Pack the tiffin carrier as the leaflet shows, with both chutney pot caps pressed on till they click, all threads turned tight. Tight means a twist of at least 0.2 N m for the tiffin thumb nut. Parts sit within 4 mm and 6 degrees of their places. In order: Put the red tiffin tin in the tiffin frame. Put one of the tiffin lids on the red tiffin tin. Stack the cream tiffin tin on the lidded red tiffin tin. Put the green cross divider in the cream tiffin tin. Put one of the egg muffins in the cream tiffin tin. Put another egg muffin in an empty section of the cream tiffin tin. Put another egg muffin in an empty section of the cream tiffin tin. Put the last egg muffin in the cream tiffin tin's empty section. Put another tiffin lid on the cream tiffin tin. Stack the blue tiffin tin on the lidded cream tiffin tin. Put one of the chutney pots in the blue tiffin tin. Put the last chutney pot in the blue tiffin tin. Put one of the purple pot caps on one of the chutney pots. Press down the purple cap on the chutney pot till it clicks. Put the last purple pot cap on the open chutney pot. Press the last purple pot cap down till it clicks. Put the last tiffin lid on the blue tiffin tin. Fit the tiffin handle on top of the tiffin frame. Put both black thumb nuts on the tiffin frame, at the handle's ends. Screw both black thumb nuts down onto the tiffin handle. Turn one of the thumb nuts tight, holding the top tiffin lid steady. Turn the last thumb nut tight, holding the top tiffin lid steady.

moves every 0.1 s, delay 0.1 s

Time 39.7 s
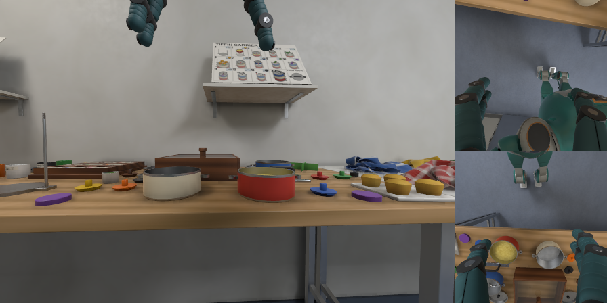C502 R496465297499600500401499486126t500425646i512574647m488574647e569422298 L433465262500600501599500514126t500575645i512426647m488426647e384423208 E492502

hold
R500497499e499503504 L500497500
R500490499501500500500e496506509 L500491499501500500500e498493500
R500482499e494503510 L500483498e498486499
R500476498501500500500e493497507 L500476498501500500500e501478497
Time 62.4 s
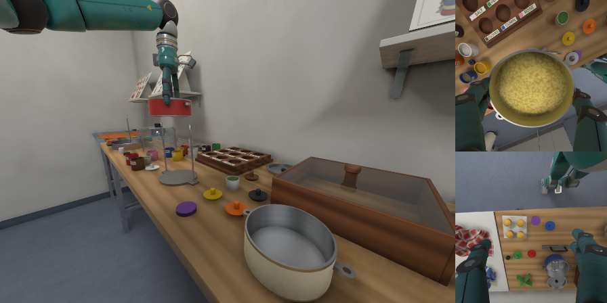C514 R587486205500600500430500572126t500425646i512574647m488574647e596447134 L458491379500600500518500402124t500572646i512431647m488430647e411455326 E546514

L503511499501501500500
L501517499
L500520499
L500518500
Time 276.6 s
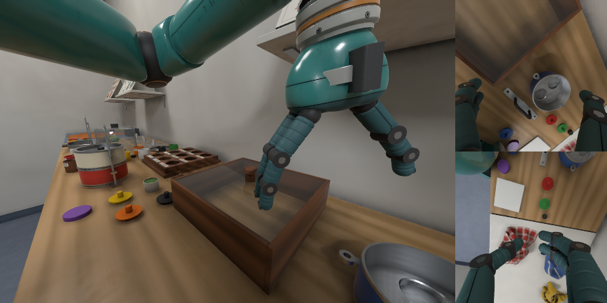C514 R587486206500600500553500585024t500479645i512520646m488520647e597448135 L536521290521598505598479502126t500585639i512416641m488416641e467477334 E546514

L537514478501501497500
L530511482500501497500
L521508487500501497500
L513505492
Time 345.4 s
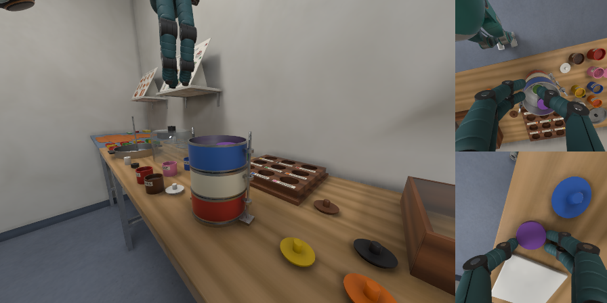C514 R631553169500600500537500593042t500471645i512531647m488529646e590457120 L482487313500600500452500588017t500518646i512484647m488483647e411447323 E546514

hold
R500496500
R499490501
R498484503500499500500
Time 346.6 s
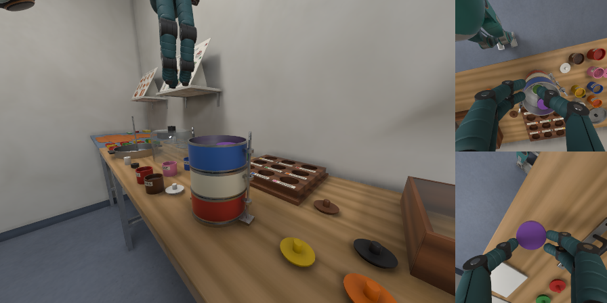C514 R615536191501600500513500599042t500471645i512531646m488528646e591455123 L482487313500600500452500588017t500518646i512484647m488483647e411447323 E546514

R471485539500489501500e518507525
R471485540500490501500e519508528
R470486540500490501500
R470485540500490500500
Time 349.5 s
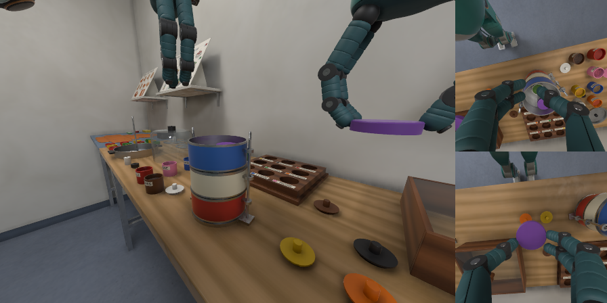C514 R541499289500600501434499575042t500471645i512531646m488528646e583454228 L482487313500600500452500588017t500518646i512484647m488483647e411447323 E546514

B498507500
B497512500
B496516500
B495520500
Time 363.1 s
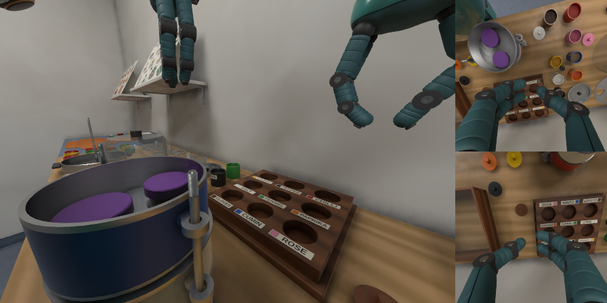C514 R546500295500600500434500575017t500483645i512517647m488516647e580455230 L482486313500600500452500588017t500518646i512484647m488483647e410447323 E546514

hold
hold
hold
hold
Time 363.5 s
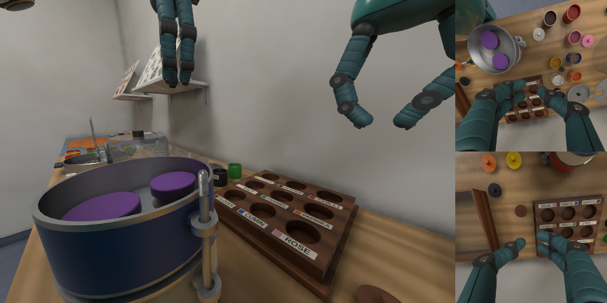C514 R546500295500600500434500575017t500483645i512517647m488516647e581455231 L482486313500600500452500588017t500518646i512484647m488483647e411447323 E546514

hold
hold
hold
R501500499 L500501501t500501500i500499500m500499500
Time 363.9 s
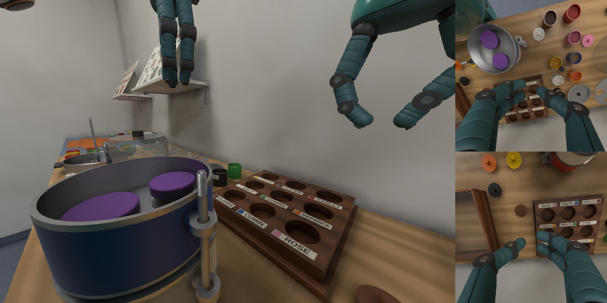C514 R546500295500600500434500575017t500483645i512517647m488516647e581455231 L482486313500600500452500588017t500518646i512484647m488483647e411447323 E546514

R503499494 L500504505t500505500i500495500m500495500
R505498488 L500507511500501500500
R509497479 L500513519t500504500i500496500m500496500
R513496471 L500519526500502500500
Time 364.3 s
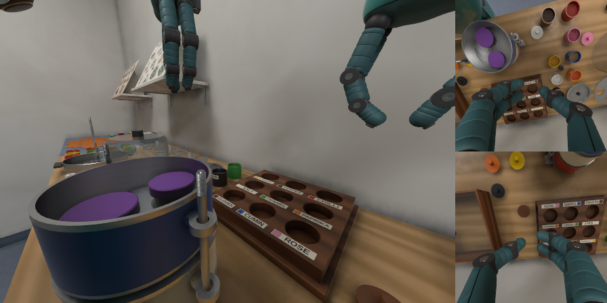C514 R548499292500600500434500575017t500483645i512517647m488516647e583455229 L482489317500600500453500588025t500522646i512480647m488479647e410448323 E546514

R517494463 L500524533500502500500
R520494457 L500528539500502500500
R521494454 L500530541500503500500
R521493454e523489455 L500530542500503500500
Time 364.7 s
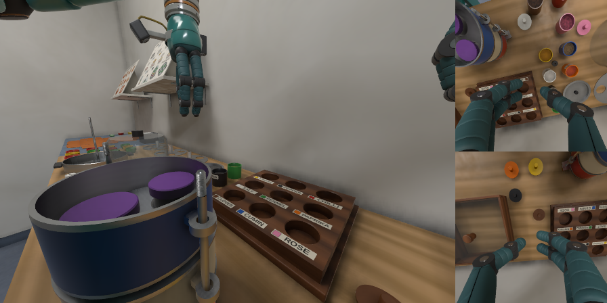C514 R556497275501600501434500575017t500483645i512517647m488516647e594455216 L482500332500600500455500590028t500523646i512478647m488478647e409451324 E546514

R521493454e519483451 L500529542501503500500
R521492454e516489450 L500530542501503500500
R521493453499500501500e513496450 L500529542501503500500
R522493454e511498449 L500530542
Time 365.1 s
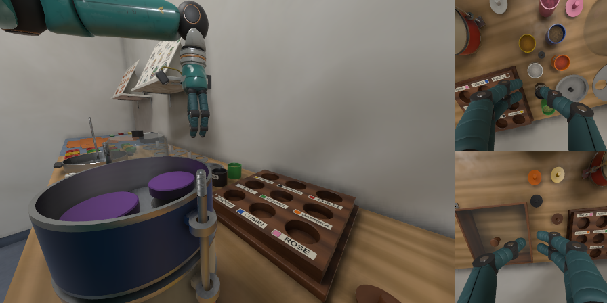C514 R565494254501600501434500575017t500483645i512517647m488516647e603451195 L482513351500600499460500592028t500523646i512478647m488478647e412456326 E546514

R522493454 L500530542501502500500
R521494454 L500530541500503500500
R521493454 L501529542500503499500
R521493454 L501530542501503500500
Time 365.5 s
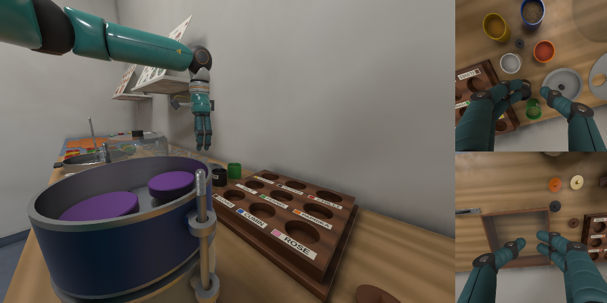C514 R575491234500600501434500575017t500483645i512517647m488516647e607450171 L482525369500600499463501593028t500523646i512478647m488478647e418462331 E546514

R521493455 L501529541501503500500
R520493456 L501528539501503500500
R517495462 L501524534
R514496470 L501520527500502500500
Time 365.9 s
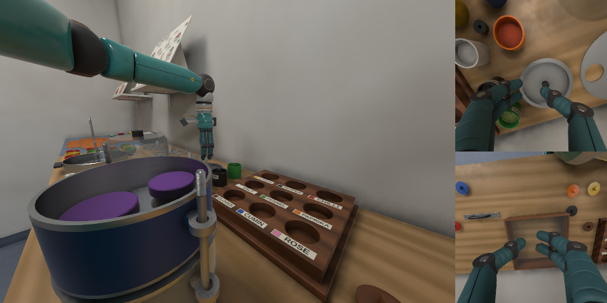C514 R584488214500600501434500575017t500483645i512517647m488516647e602450147 L482538387500600499467500594028t500523646i512478647m488478647e429471335 E546514

R510497479 L501514520
R506498486 L501509513
R503499493
hold
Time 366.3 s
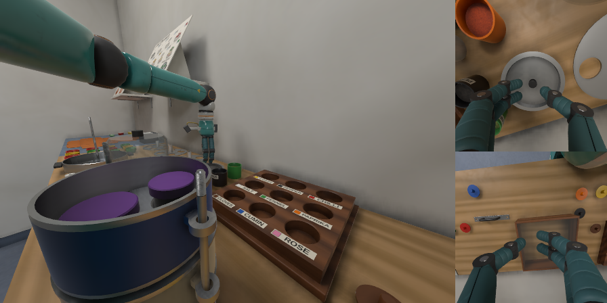C514 R587487206500600500434500575017t500483645i512517647m488516647e597449135 L483543395499600499469501595028t500523646i512478647m488478647e438476336 E546514

hold
hold
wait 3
L501504502
L502508503500500499500
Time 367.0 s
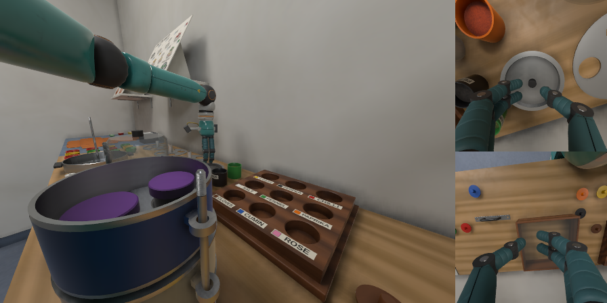C514 R587487205500600500434500575017t500483645i512517647m488516647e597449134 L483543395499600500469500595028t500523646i512478647m488478647e438476336 E546514

L502513503
L502515502
L501515501501500500500
L501512501
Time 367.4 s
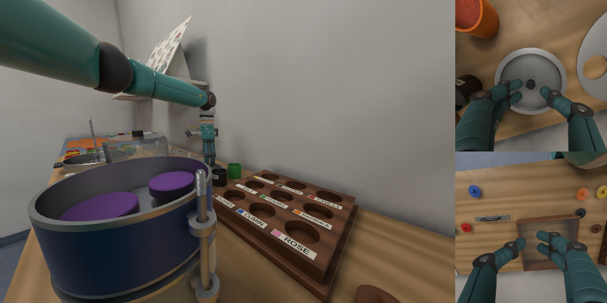C514 R587487206500600500434500575017t500483645i512517647m488516647e597449134 L483548396500600499468501595028t500523646i512478647m488478647e440479337 E546514

L500509500
L500507500
L500504500
hold
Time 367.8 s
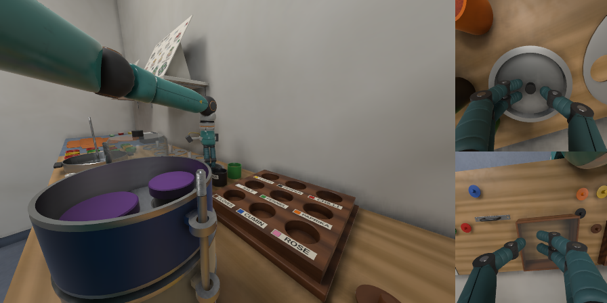C514 R587487206500600500434500575017t500483645i512517647m488516647e597449134 L484553396500600500469500595028t500523646i512478647m488478647e441481336 E546514

hold
Lt500495500i500505500m500505500
hold
Lt500495500i500505500m500505500
Lt500495500i500505500m500505500
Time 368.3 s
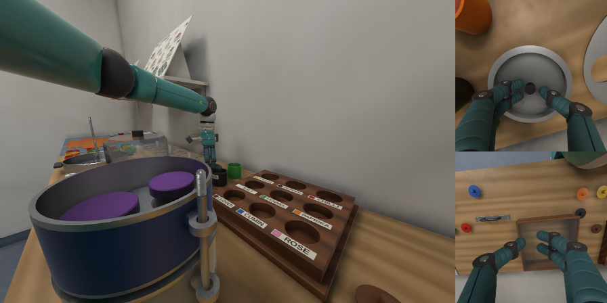C514 R587487206500600500434500575017t500483645i512517647m488516647e597449134 L484553397500600501468500595022t500520646i512481647m488481647e441481336 E546514

Lt500495500i500505500m500505500
Lt500495500i500505500m500505500
Lt500495500i500502500m500505500
Lt500499500i500500499m500505500
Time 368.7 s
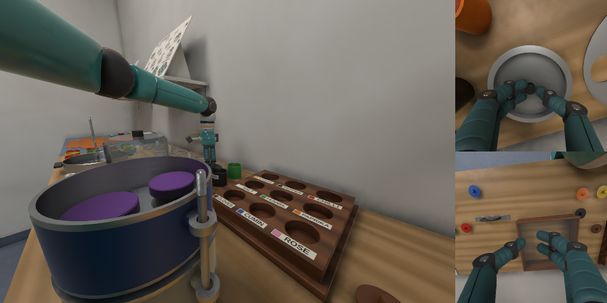C514 R587487206500600500434500575017t500483645i512517647m488516647e597449134 L484553397500600501468499595012t500515646i512486647m488487647e441481336 E546514

Lm500505500
Lt500497499i500502499m500501499
Lt500494498i500505499m500502499
Lt500490496i500507498m500504497
Lt500489496i500508498m500506497
hold
Lt500491496
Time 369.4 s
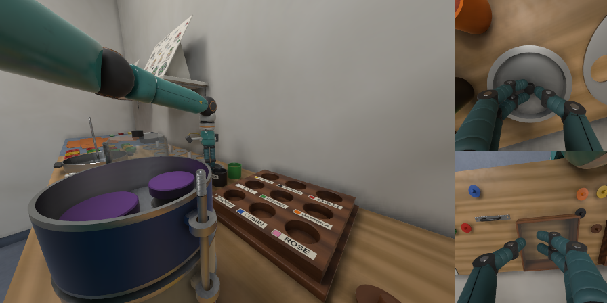C514 R587487206500600500434500575017t500483645i512517647m488516647e597449134 L484553397500600501468499595007t500513645i512486647m488491646e441481336 E546514

Li500508497
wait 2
L500496500
L499490500
L498482499
L496476496500501500500
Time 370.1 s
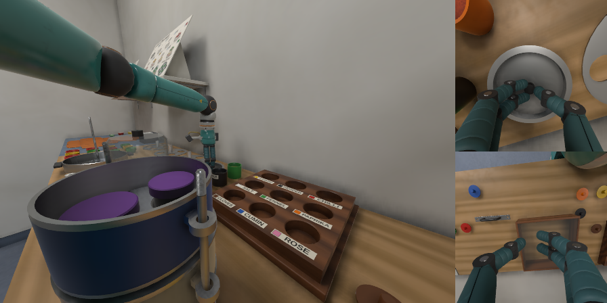C514 R587486206500600500434500575017t500483645i512517647m488516647e597449134 L484551396500600500469500595007t500513645i512487647m488491646e440480336 E546514

L490468491500502500500
L484462486500502501500
L478460481500502501500
L475460478500502501500
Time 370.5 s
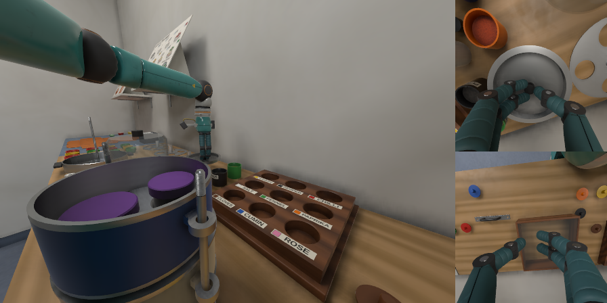C514 R587486206500600500434500575017t500483645i512517647m488516647e597449134 L479538392500600501471499596007t500513645i512487647m488491646e431472335 E546514

L472461478500503501500
L469462478499503501500
L465465479499502501500
L462468481499502500500
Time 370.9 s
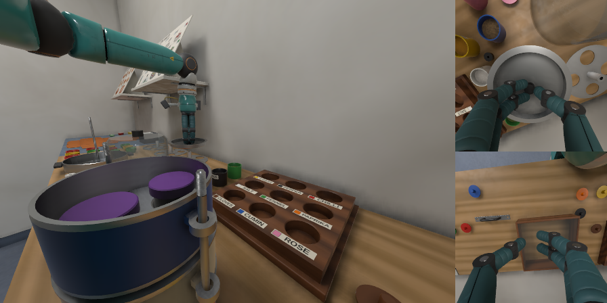C514 R587487206500600500434500575017t500483645i512517647m488516647e597449134 L467521383498600502474498597007t500513645i512487647m488491646e415462329 E546514

L458473482499503500500
L456477484499503499500
L453480486499502499500
L452482487499502499500
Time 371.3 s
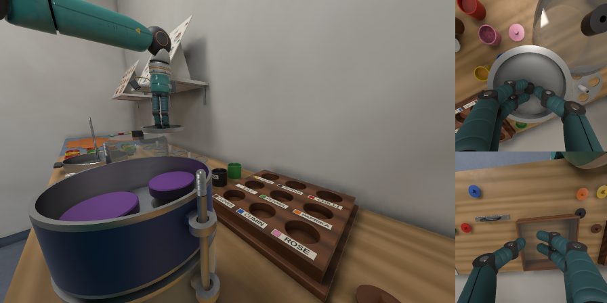C514 R587487206500600500434500575017t500483645i512517647m488516647e597449134 L449509375499600501478498598007t500513645i512487647m488491646e400452318 E546514

L451485488499502499500
L452487489499502499500e479488472
L457489490499502500500e483493476
L466491492500502500500
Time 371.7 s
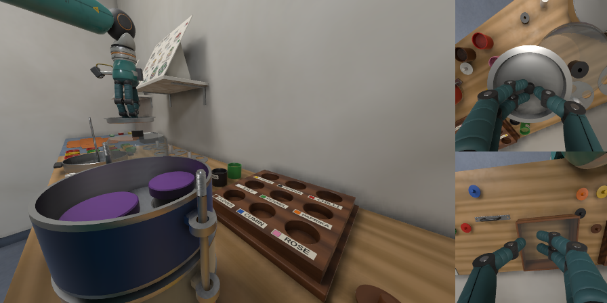C514 R587487205500600500434500575017t500483645i512517647m488516647e597449134 L428502369500600501481499598007t500513645i512487647m488491646e389445305 E546514

L476495495
L485496497
L492498499499500500500
hold
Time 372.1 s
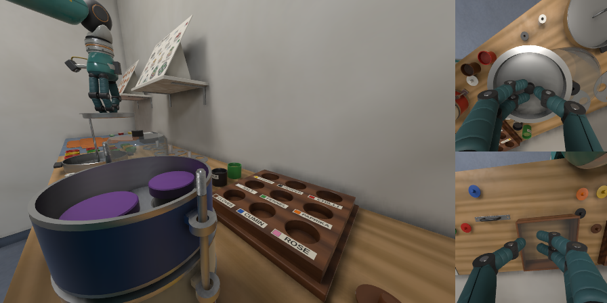C514 R587486206500600500434500575017t500483645i512517647m488516647e597449134 L416499367500600501483499599007t500513645i512487647m488491646e386443298 E546514

hold
hold
hold
B500498500
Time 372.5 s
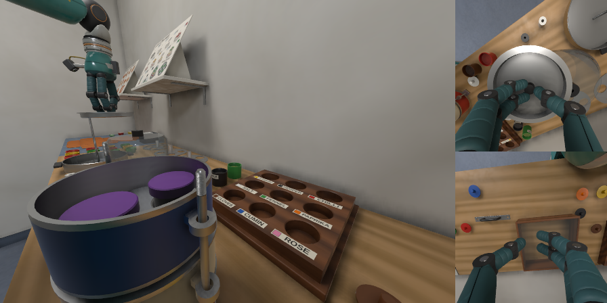C514 R587486206500600500434500575017t500483645i512517647m488516647e597449134 L416499367500600500483500599007t500513645i512487647m488491646e386443299 E546514

B499496500
B499493500
B499489500
Lt500492497i500509497m500504499 B499486500
